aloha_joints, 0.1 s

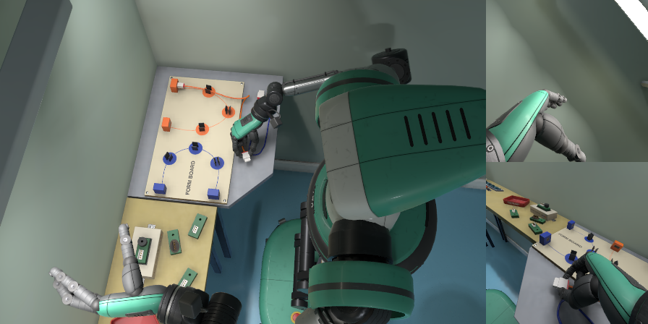R joints -41 44 12 116 77 -41 -17, 294 -275 37, -8 39 -92, 96 27 3, 6, tips 15 33 124, 17 63 125, 7 44 67, -9 41 59, -21 40 54. L joints 57 36 2 129 42 -85 110, 461 217 702, 65 -76 2, -76 -65 0, 96, tips 15 12 123, 21 -106 124, 4 -106 125, -13 -107 122, -28 -104 102. Torso joints 375. Base. Camera 181 371 1440, 8 -40 -91, -99 -9 -4
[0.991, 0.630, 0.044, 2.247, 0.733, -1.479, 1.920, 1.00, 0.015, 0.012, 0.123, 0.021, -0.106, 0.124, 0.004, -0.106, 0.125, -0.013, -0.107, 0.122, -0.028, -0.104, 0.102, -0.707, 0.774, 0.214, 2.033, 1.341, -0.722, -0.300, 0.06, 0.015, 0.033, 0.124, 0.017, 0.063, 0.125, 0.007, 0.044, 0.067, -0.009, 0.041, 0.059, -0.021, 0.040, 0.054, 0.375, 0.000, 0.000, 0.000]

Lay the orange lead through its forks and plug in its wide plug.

[0.991, 0.629, 0.041, 2.246, 0.731, -1.478, 1.920, 1.00, 0.015, 0.012, 0.123, 0.021, -0.106, 0.124, 0.004, -0.106, 0.125, -0.013, -0.107, 0.122, -0.028, -0.104, 0.102, -0.702, 0.803, 0.288, 2.053, 1.352, -0.762, -0.220, 0.00, 0.018, 0.063, 0.111, 0.021, 0.033, 0.111, 0.007, 0.044, 0.065, -0.010, 0.042, 0.057, -0.021, 0.040, 0.053, 0.375, 0.000, 0.000, 0.000]
